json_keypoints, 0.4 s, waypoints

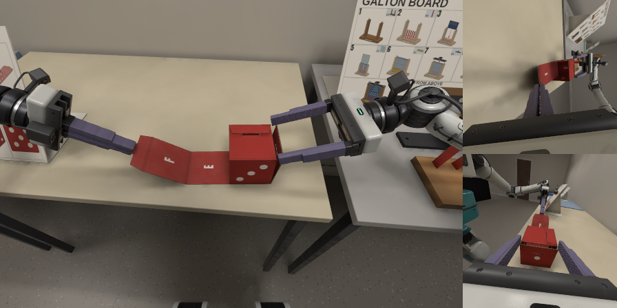R 448 -103 108, -1 95 -31, 100 2 1, 99. L 444 228 82, 1 -82 -57, 1 -57 82, 3. Base. Head 0 52. Camera 145 0 434, 62 0 -78, 0 -100 0
{"right": {"points": [449.2, -217.7, 144.6, 388.2, -104.3, 107.6, 507.1, -102.5, 108.3]}, "left": {"points": [442.8, 326.6, 150.3, 444.2, 221.2, 91.7, 443.9, 234.4, 72.6]}, "base": [0.0, 0.0, 0.000], "head": [0.000, 0.902]}

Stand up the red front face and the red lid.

{"right": {"points": [449.4, -217.8, 143.7, 391.1, -104.7, 106.5, 503.9, -102.8, 106.4]}, "left": {"points": [442.8, 321.7, 156.0, 444.2, 224.3, 85.3, 444.0, 237.6, 69.9]}, "head": [0.001, 0.901]}
